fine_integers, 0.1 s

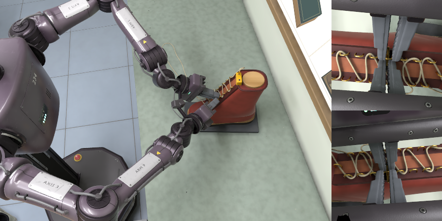R 682 71 178, 61 73 -31, 49 -4 87, 8. L 689 101 177, 87 -9 -48, -48 4 -88, 3. Base. Camera 565 -500 1103, -5 51 -86, 100 -3 -8
68222,7053,17785,12670,20522,17413,800,68938,10087,17680,-15083,16581,-9920,297,0,0,0

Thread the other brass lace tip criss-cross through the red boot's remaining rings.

68455,7113,17633,12661,20503,17419,900,68942,10074,17651,-15107,16567,-9904,42,7,0,0
